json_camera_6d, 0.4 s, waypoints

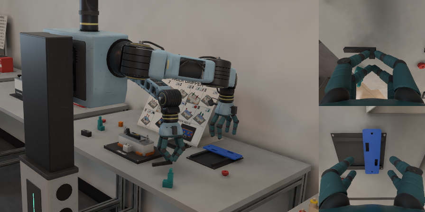R 266 111 1631, -4 97 25, 74 -14 66, 77, tips 18 -47 131, 19 47 131, -19 47 131, -19 -47 131. L 44 191 1451, 3 100 8, 94 -5 33, 5, tips 19 11 130, 19 -10 130, -19 -4 128, -19 5 128. Base. Camera 1422, 4 -97 -25
{"right": {"position": [0.266, 0.111, 1.631], "rotation": [-0.677, -0.208, 0.706, 0.735, -0.145, 0.662], "gripper": 0.077, "thumb": [0.018, -0.047, 0.131], "index": [0.019, 0.047, 0.131], "middle": [-0.019, 0.047, 0.131], "ring": [-0.019, -0.047, 0.131]}, "left": {"position": [0.044, 0.191, 1.451], "rotation": [-0.331, -0.065, 0.941, 0.943, -0.052, 0.328], "gripper": 0.005, "thumb": [0.019, 0.011, 0.130], "index": [0.019, -0.010, 0.130], "middle": [-0.019, -0.004, 0.128], "ring": [-0.019, 0.005, 0.128]}, "base": [0.000, 0.000, 0.000]}

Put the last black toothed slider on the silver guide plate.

{"right": {"position": [0.266, 0.111, 1.632], "rotation": [-0.675, -0.206, 0.708, 0.737, -0.145, 0.660], "gripper": 0.078, "thumb": [0.018, -0.047, 0.131], "index": [0.019, 0.047, 0.131], "middle": [-0.019, 0.047, 0.131], "ring": [-0.019, -0.046, 0.131]}, "left": {"position": [-0.001, 0.116, 1.521], "rotation": [0.112, 0.092, 0.989, 0.980, 0.154, -0.126], "gripper": 0.000, "thumb": [0.019, -0.008, 0.120], "index": [0.019, 0.020, 0.111], "middle": [-0.019, 0.019, 0.113], "ring": [-0.019, -0.018, 0.113]}, "base": [0.000, 0.000, 0.000]}
